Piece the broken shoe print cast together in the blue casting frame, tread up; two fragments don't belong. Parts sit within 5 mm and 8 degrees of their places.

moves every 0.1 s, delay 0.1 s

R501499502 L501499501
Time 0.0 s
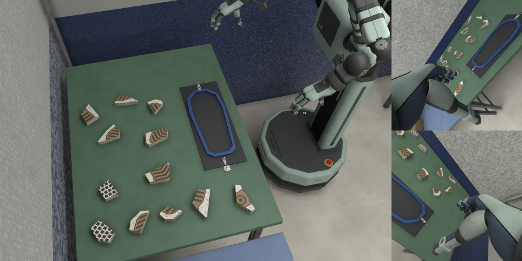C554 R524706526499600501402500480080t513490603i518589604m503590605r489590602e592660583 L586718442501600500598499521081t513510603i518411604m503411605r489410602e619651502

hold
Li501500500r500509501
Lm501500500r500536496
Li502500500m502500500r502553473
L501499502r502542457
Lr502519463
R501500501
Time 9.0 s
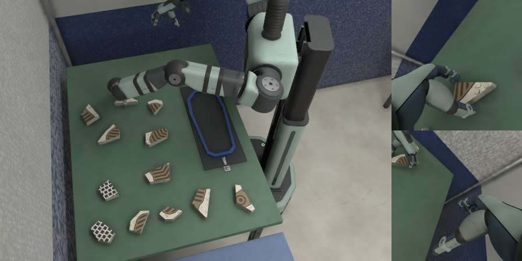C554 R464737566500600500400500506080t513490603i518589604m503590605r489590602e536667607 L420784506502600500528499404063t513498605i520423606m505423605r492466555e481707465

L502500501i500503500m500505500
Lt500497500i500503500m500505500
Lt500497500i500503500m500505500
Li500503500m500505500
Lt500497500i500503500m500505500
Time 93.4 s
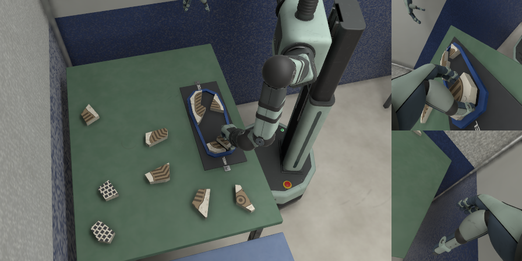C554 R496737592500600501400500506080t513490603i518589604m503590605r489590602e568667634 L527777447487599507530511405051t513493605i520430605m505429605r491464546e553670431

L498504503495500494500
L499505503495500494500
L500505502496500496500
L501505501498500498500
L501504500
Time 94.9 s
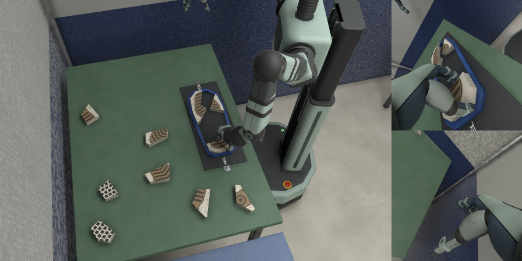C554 R496737592500600501400500506080t513490603i518589604m503590605r489590602e568667634 L526781448498600499531500405051t513493605i520430605m505429605r491464546e547670436

hold
hold
hold
L501499502501500505500
L500496503501501509500
L500496503501501510500
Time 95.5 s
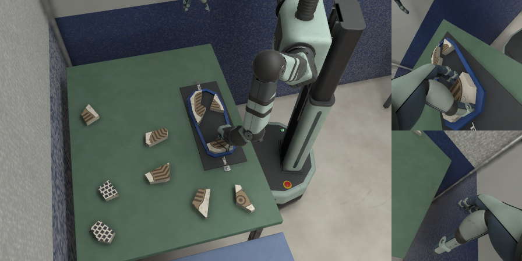C554 R496737592500600501400500506080t513490603i518589604m503590605r489590602e568667634 L526781448495600499531501405051t513493605i520430605m505429605r491464546e547670436

L500496502501501509500
L501498501500500506500
hold
L501499501
hold
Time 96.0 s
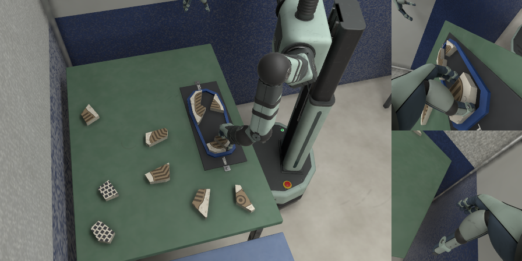C554 R496737592500600501400500506080t513490603i518589604m503590605r489590602e568667634 L525780449483599500529505405051t513493605i520430605m505429605r491464546e550670433

L501499501500500499500
L500500500501500493500
L499502500501500488500
L499504500500501491500
L501504500
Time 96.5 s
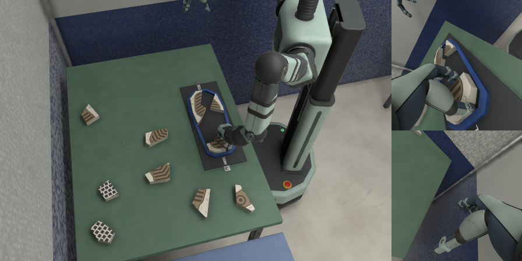C554 R496737592500600501400500506080t513490603i518589604m503590605r489590602e568667634 L525781449494600501530502404051t513493605i520430605m505429605r491464546e548670435

L503502499
L504501497
L503500497
L502500497
hold
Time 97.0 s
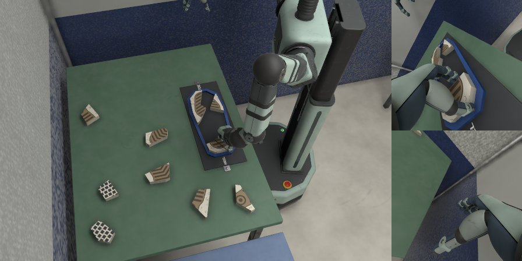C554 R496737592500600501400500506080t513490603i518589604m503590605r489590602e568667634 L525782448495600501529502404051t513493605i520430605m505429605r491464546e547671435

hold
hold
L502499500
hold
Lt501490500i499506500m500505500
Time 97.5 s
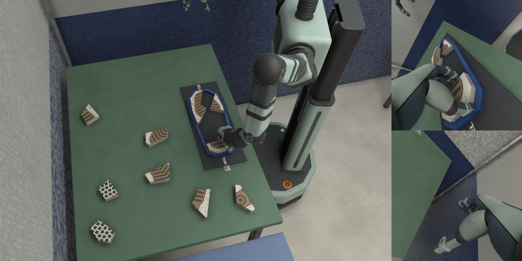C554 R496737592500600501400500506080t513490603i518589604m503590605r489590602e568667634 L526782448495600501529502404051t512493605i520430605m505429605r491464546e547672434

Lt501500500i500501500m500501500
Lt500501500i500499500m500499500
hold
Lt500501500i500499500m500499500
Li500499500
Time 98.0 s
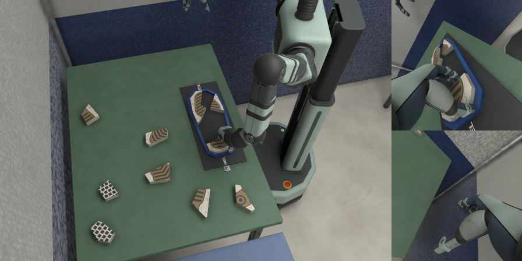C554 R496737592500600501400500506080t513490603i518589604m503590605r489590602e568667634 L526782448495600501529502404055t512495605i520428605m506427605r491464546e547672434

Lt501505500i500495500m500495500
Lt500506500i500493500m500494500r500501504
Lt500504500r501502506
Lr501502507
L501494500
L500485500500500499500r500500503
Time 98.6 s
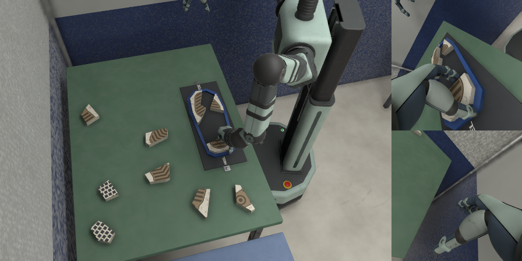C554 R496737592500600501400500506080t513490603i518589604m503590605r489590602e568667634 L526782448495600501529502404067t512501605i520421605m506421605r492466552e547672434

L494477497500498498500
L483473492500496498500
L470478484500494498500
L459489478500492498500
L452498474500490498500
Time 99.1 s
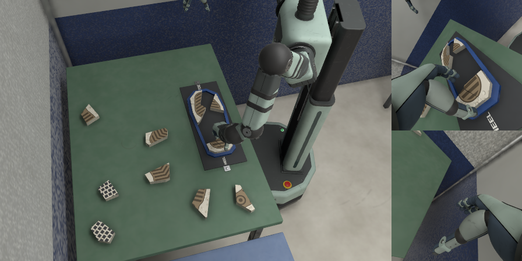C554 R496737592500600501400500506080t513490603i518589604m503590605r489590602e568667634 L519772444498600500534501406067t512501605i520421605m506421605r492466555e550666438

L451501472500489499500
L452500473500490499500
L452499473500490499500
L451499473499489500500
L451500473499489500500
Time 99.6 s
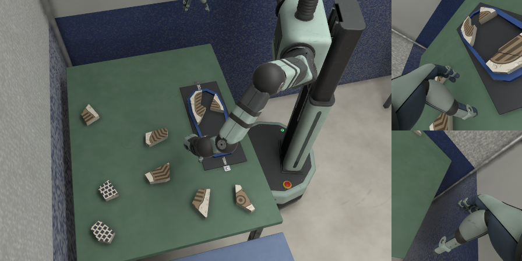C554 R496737592500600501400500506080t513490603i518589604m503590605r489590602e568667634 L492771429502600500550499414067t512501605i520421605m506421605r492466555e546678429

L455500474499490500500
L460499476500492501500
L469498481500493501500
L479498487499495501500
L488498493499497501500
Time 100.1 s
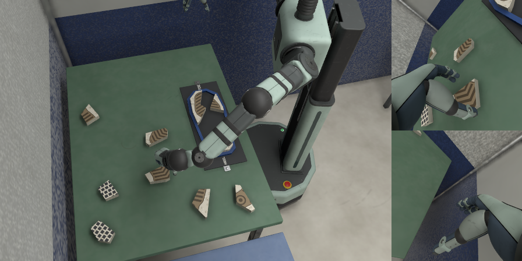C554 R496737592500600501400500506080t513490603i518589604m503590605r489590602e568667634 L469771416502600501564499423067t512501605i520421605m506421605r492466555e540696424

hold
L500499501
L501499501
hold
hold
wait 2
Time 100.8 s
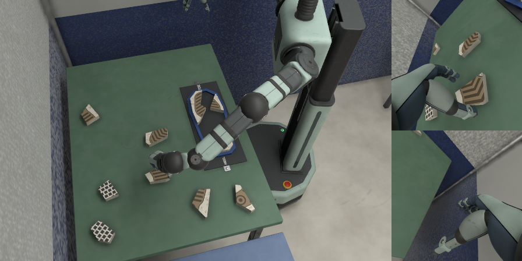C554 R496737592500600501400500506080t513490603i518589604m503590605r489590602e568667634 L466771414502600500566499425067t512501605i520421605m506421605r492466555e539700424

L501498503
hold
hold
hold
L500507502t500503500i500497500m500497500
L498515503
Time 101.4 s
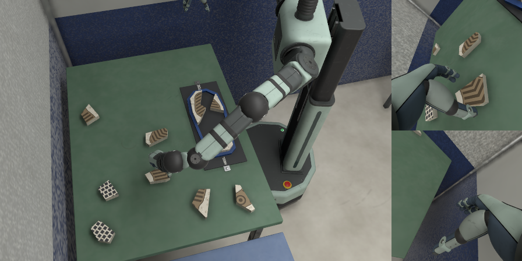C554 R496737592500600501400500506080t513490603i518589604m503590605r489590602e568667634 L465771415502600500566499425067t512501605i520421605m506421605r492466555e539700424

L498521503
L499522503
L500519502
L501514501
L501507501
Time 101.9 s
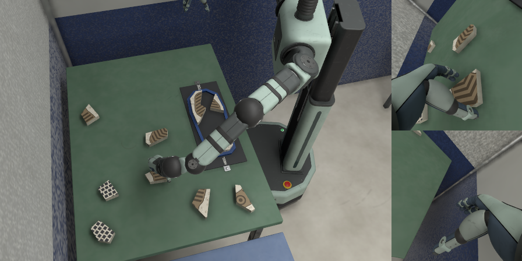C554 R496737592500600501400500506080t513490603i518589604m503590605r489590602e568667634 L464782416502600500566499425073t512504605i520418605m506418605r492466555e536708424

hold
hold
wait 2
Lt500497500i500504500m500503500
Lt500495500i500505500m500505500
Li500505500
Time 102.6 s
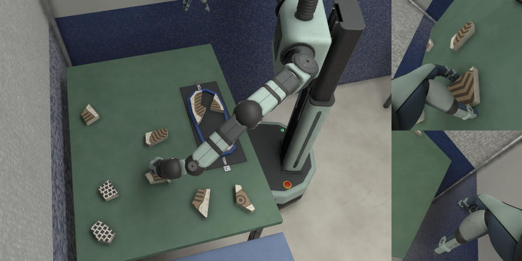C554 R496737592500600501400500506080t513490603i518589604m503590605r489590602e568667634 L464784416502600500566499425070t513502605i520420605m506420605r492466555e536709424

Lt500496500i500505500m500505500
Lt500496500i500505500m500505500
Lt500496500i500505500m500505500
Lt500496500i500505500m499500500
L502499501t500501500i500505500m500499500
Lt500498500i500501500m500502500
Lt501490500i499504500m500506499r500500499
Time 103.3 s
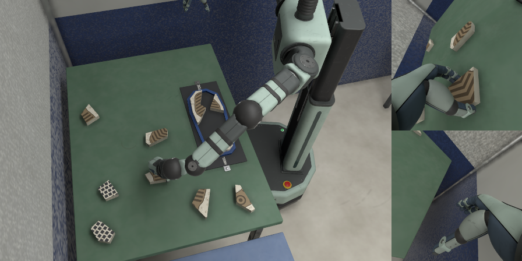C554 R496737592500600501400500506080t513490603i518589604m503590605r489590602e568667634 L464784416502600500566499425058t512497605i520429605m505425605r492466555e536709424

Lt501482499i499507500m500509499r500500497
Lt501480499i499509500m500509499
L501494501t501480498i499510499m500510499r500500498
L501485502r500500498
L502476506500497501500r500500498
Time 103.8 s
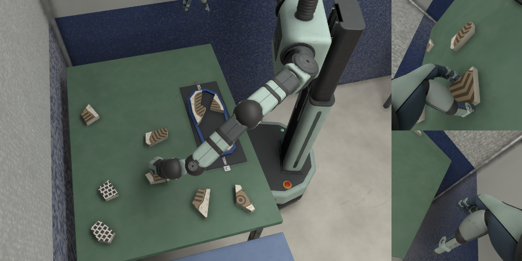C554 R496737592500600501400500506080t513490603i518589604m503590605r489590602e568667634 L464782416502600500566499425054t513494605i520430605m506427605r492466552e536709424

L506469511500491501500r500500498
L511471518500483501500
L516482524500475501500r500500498e516445512
L519492527500471500500
L521497528500469500500
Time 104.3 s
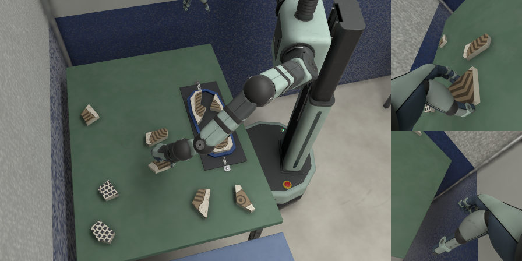C554 R496737592500600501400500506080t513490603i518589604m503590605r489590602e568667634 L469771424500600500585500447054t513494605i520430605m506427605r492466549e541686428

L521498528500468500500r500499499
L521499529500468500500
L521498530500468500500
L520498530500469501500
L520498531500468501500r500499499
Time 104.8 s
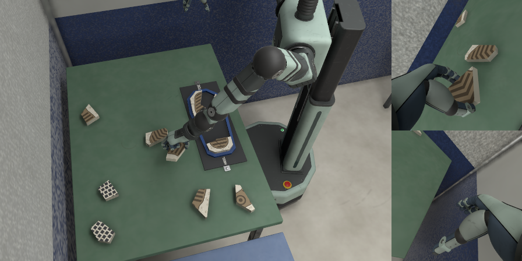C554 R496737592500600501400500506080t513490603i518589604m503590605r489590602e568667634 L480771438500600500600500504054t513494605i520430605m506427605r492465548e547668438

L520498530500468500500
L520498530501468500500
L521499530501467500500
L521499530500467500500
L520499530500467499500
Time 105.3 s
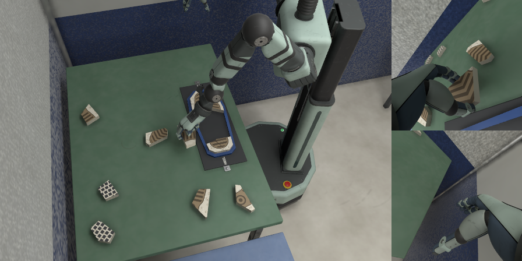C554 R496737592500600501400500506080t513490603i518589604m503590605r489590602e568667634 L490771453500600499581501559054t513494605i520430605m506427605r492464547e540661463

L520500529501467499500
L521500527501467500500
L522500528501467500500
L521499528501467499500
L520499528501467499500
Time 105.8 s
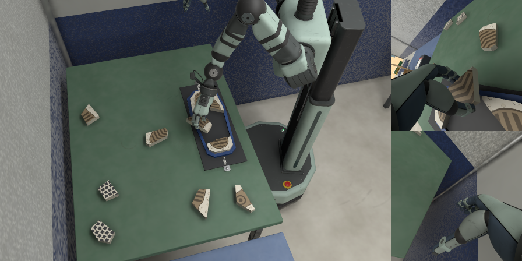C554 R496737592500600501400500506080t513490603i518589604m503590605r489590602e568667634 L501771468501600499533501594054t513494605i520430605m506427605r492464547e538662488

L520499527500467499500
L520501526500469499500
L517503523501472499500
L514505517501478500500
L509508510500486500500
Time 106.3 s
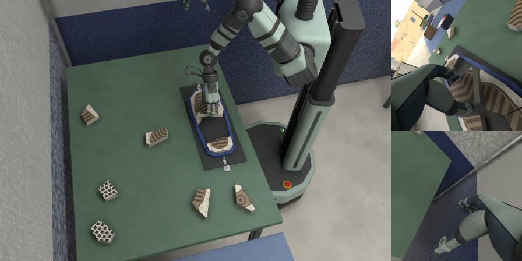C554 R496737593500600500400500506080t513490603i518589604m503590605r489590602e568667634 L510772482501600499478501598054t513494605i520430605m506427605r492464547e536665495

L505508505500493500500
L503505501
hold
hold
hold
hold
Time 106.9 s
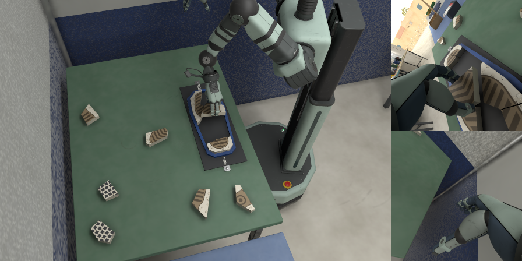C554 R496737593500600500400500506080t513490603i518589604m503590605r489590602e568667634 L512775484501600499469501595054t513494605i520430605m506427605r492464547e533668495

hold
L500500498
L500500497
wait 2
L501500499
L502502496500501500500
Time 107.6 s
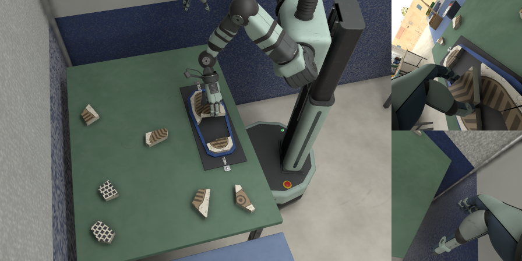C554 R496737592500600500400500506080t513490603i518589604m503590605r489590602e568667634 L512775484501600499469501595054t513494605i520430605m506427605r492464547e533668495

L502504494500502500500
L502505496
L501506498t500481498i500510499m499510498
L501506499
L501507499
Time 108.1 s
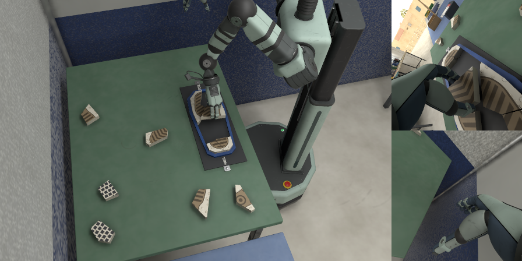C554 R496737592500600500400500506080t513490603i518589604m503590605r489590602e568667634 L512777482501600499471501596054t513495605i520430605m505427605r492464547e532669495

L501508499
L501509500
L501506502
L500504504500500499500
L500502503
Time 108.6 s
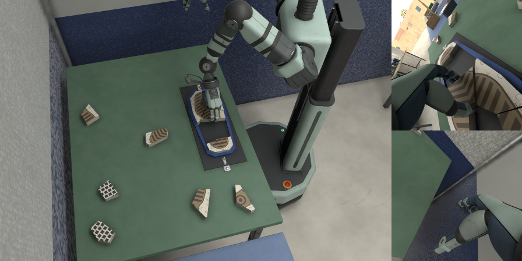C554 R496737592500600500400500506080t513490603i518589604m503590605r489590602e568667634 L512782483502600499471501596054t512495604i520430605m505427605r492464547e529673496

L501501501
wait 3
Lt500485499i500507500m500507499
Lt500495500i500502500m500502500
Lt500501500i500499500m500499500
hold
Lt500501500i500499500
Lm500499500
Lt500503500i500497500m500497500
Lt500506500i500492500m500493500r500501502
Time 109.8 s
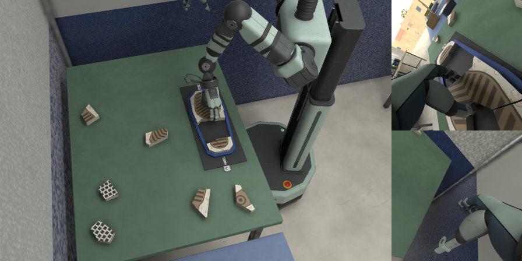C554 R496737593500600500400500506080t513490603i518589604m503590605r489590602e568667634 L512782484502600499471502596059t512497604i520428605m505425605r492464547e529673497

Li500492500r500501504
Lt500503500m500497500r500501504
L501498499r500501505
L501491500t500499500r500501504
L499483499r500501503
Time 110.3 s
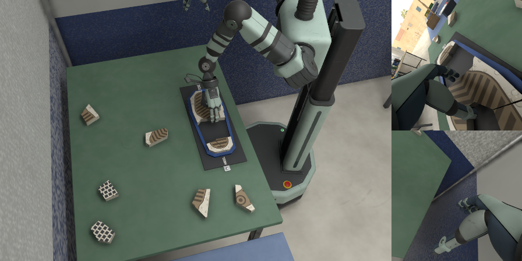C554 R496737593500600500400500506080t513490603i518589604m503590605r489590602e568667634 L512782484503600499471502596071t512503604i520420605m505419605r492466553e529673497

L492475495r500500502
L483473490500499501500
L469481483500497501500
L458492477500496500500
L452499474500496500500
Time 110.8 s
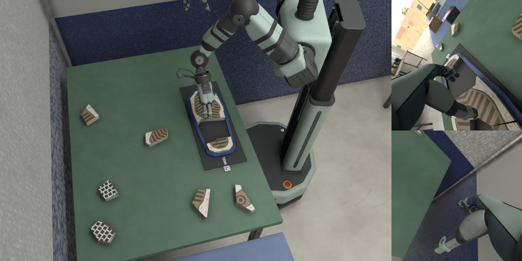C554 R496737593500600500400500506080t513490603i518589604m503590605r489590602e568667634 L502771479502600499468501595070t512502604i520420605m505419605r492466555e533668495

L452500474500496501500
L454500475499496501500
L454499475499496501500
L455499475499496500500
L455499475499496500500
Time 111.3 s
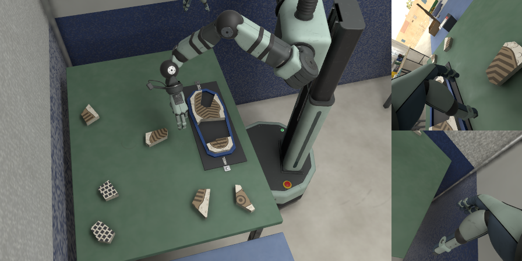C554 R496737593500600500400500506080t513490603i518589604m503590605r489590602e568667634 L476771467502600499461501592070t512502604i520420605m505419605r492466555e523681495

L459500478500497501500
L465499482500498501500
L475499487
L485499492499499501500
L494498495
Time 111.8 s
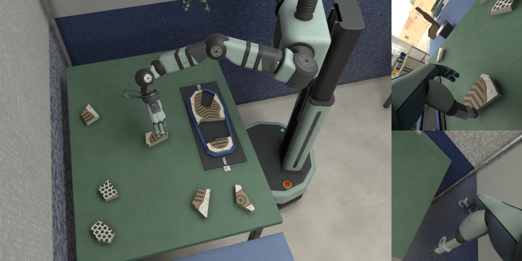C554 R496737592500600501400500506080t513490603i518589604m503590605r489590602e568667634 L458771458502600500456501590070t512502604i520420605m505419605r492466555e515703493

L499499498
hold
hold
L502508500501499501500t500498500i499502500m500502500
L503516500502498501500i499501500m500501500
L504522500501498501500t500493501i500503501m500503500r500500499
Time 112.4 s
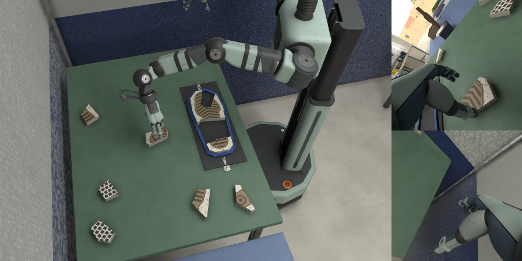C554 R496737593500600500400500506080t513490603i518589604m503590605r489590602e568667634 L456772457501600500455501589069t512501604i520420605m505419605r492466555e514707492

L503524501501499501500t500499500i500502500m500501500r500500501
L502520501t500497500m500501500r500500501
L502514500t500492500i500504500m500504500r500500499
L502508499500500501500t500501500i500499500m500501500r500500499
Li500499500m500501500
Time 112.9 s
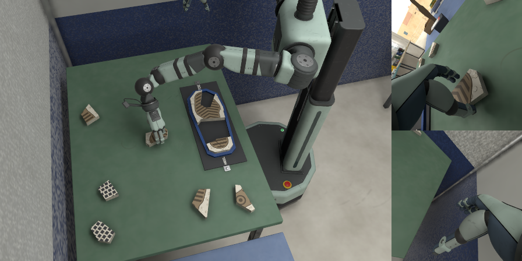C554 R496737592500600500400500506080t513490603i518589604m503590605r489590602e568667634 L457783458500600501453499588060t512495605i520424605m505422605r492466556e513713491

Lr500500501
hold
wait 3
L503499500
hold
hold
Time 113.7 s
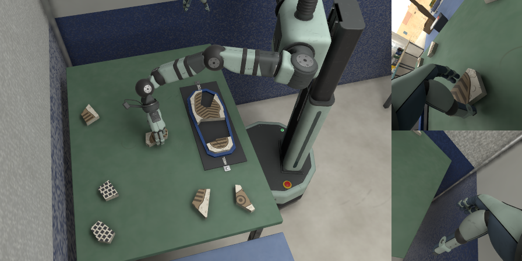C554 R496737592500600500400500506080t513490603i518589604m503590605r489590602e568667634 L457784458500600501453499588063t512498605i520423605m505423605r492466556e513713490

hold
Lt500498500i500503500m500504500
Lt500496500i500504500m500505500
L502499499i500504500m500505500
Lt500496500i500504500m500505500
Lt500497500i500504500m500505500
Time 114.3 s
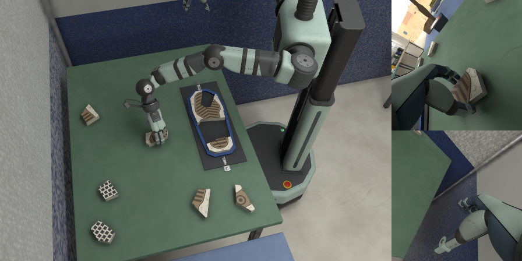C554 R496737592500600500400500506080t513490603i518589604m503590605r489590602e568667634 L457784458500600501453499588056t512495605i520426605m505428605r492466556e513713491

Lt500497500i500504500m500505500
Lt500497500i500504500m500505500
Lt500496500i500505500m500505500
Lt500501500i500505500m501500500
Lt501500500i500500499m500501500
Lt501492500i500502500m500504499r500500499
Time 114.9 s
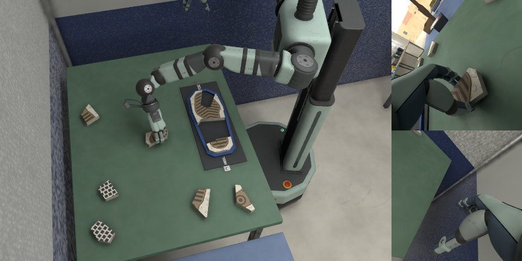C554 R496737592500600500400500506080t513490603i518589604m503590605r489590602e568667634 L457784458500600501453499588047t512493605i520433606m505434606r492466556e513713491

Lt501484498i499505499m500508498r500500497
Lt501480497i499509499m500509497
Lr500500498
L502494499t501481497i500510499m499511497r500500498
L502486499r500500498
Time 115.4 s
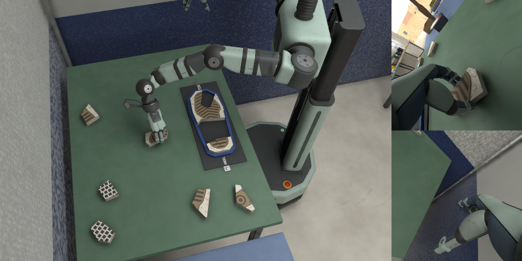C554 R496737592500600500400500506080t513490603i518589604m503590605r489590602e568667634 L457784458500600501453499588044t513490605i520434605m505435605r492466553e513713491

L504476502500503500500t500481497r500500498
L509470507500509500500
L515472514501517500500r500500498
L522483520501525500500
L526493524500530500500e522449509
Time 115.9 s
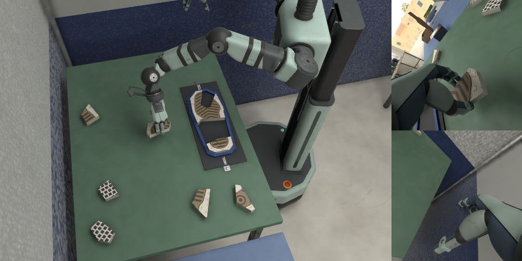C554 R496737592500600501400500506080t513490603i518589604m503590605r489590602e568667634 L461772462500600502470499595043t512491605i520434605m505435605r492466550e516697493

L527498525500532501500r500499498e524457510
L527499525501532500500
L527499525501532500500
L527499524500531500500e520475503
L527500524500531500500i499510499r500499499e516478497
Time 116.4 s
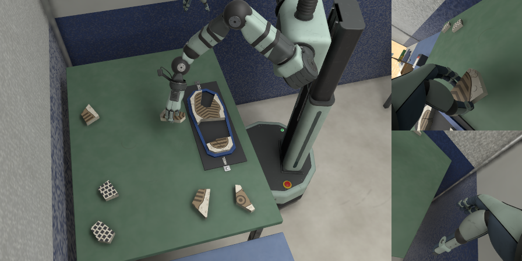C554 R496737593500600500400500506080t513490603i518589604m503590605r489590602e568668634 L475771474500600501528499596043t512491604i520434605m505435605r492465547e529674497

L526499524501532500500
L526499524501532501500
L527499523500532501500e513486491
L527499524500532500500e510487487
L526498523501531500500e510489490
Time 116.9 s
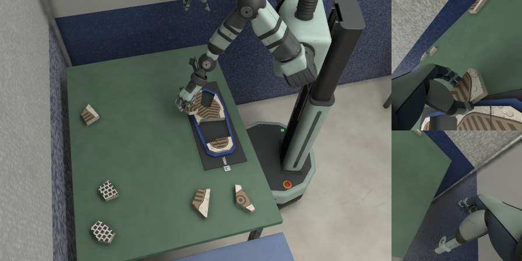C554 R496737593500600500400500506080t513490603i518589604m503590605r489590602e568667634 L489772487501600501577499563043t512491604i520434606m505435605r492464547e538663496

L525498523501531501500e510490493
L526499523500531501500e507492490
L526499523500531500500e505494486
L524500521500529500500e502496483
L521501518500526501500e498498482
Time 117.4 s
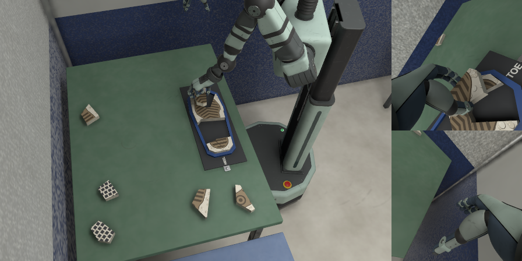C554 R496737593500600500400500506080t513490603i518589604m503590605r489590602e568667634 L502772500502600500599498511043t512491604i520434606m505435605r492464547e543658491

L517503514500520501500e494502485
L512507509501513500500e490505491
L507507504501507499500e491506496
Le495504498
L501500499
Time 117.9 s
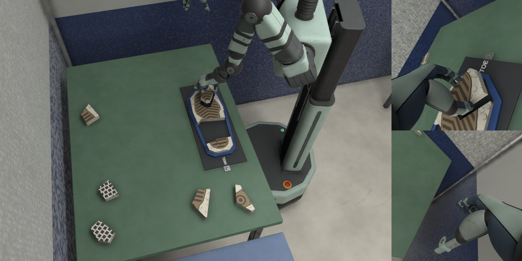C554 R496737592500600500400500506080t513490603i518589604m503590605r489590602e568667634 L508774506502600500599498483043t512491604i520434606m505435605r492464547e541658486

hold
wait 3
L500500500
hold
hold
L501499499
